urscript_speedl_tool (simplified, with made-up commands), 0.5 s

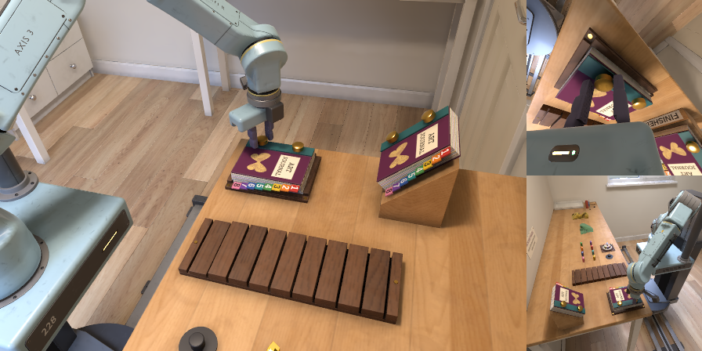R -24 552 754, 1 100 1, 79 -1 62, 31. Base. Camera 611, -4 66 75, 100 6 0

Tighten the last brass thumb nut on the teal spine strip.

speedl(in_tool([0.002, -0.001, -0.001, 0.00, 0.00, -0.07]), a=5)
rq_move(255)
set_base([0.000, 0.000, 0.000])
